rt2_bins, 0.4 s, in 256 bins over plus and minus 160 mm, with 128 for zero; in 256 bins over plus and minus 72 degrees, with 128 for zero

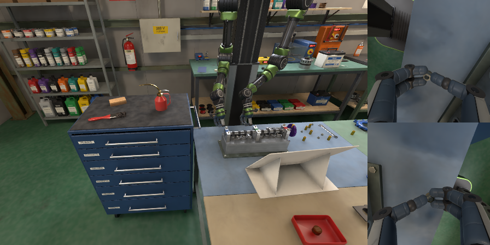R 312 -268 46, 0 0 -100, -95 -30 0, 3, tips 0 -10 129, 12 10 131, -12 10 131. L 315 -69 46, 0 0 -100, 97 23 0, 4, tips 0 11 128, 12 -10 131, -12 -10 130. Base. Camera 1370 -577 802, -83 4 -56, 6 100 -2

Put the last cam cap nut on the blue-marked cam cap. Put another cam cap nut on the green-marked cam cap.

0 160 128 189 128 128 175 255 128 128 128 128 128 128 128 128 128 158 126 188 127 128 150 255 128 128 128 128 128 128 128 128 128 128 128 128
